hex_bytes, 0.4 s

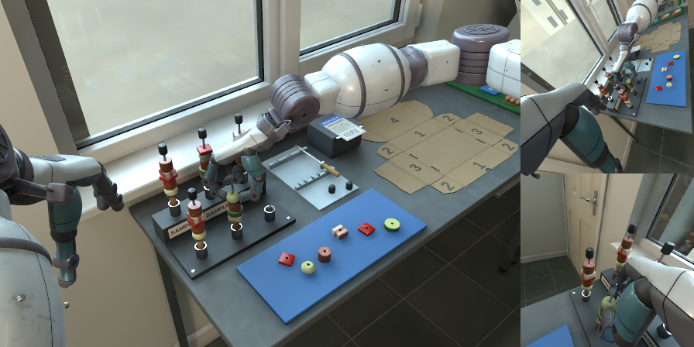R -79 650 725, -7 94 -33, -97 1 23, 11, tips 24 35 133, 26 78 135, 9 55 79. L -256 459 445, 0 100 0, -15 0 -99, 119, tips 22 14 152, 30 -130 154, 6 -130 154. Base. Camera 1576, -2 62 78, 100 3 0

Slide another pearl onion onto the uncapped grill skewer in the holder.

80A7FE7EB800800800E6B7FF7BE8147F485D81E800800800800800800800800800000800800800800800800800800800800800800
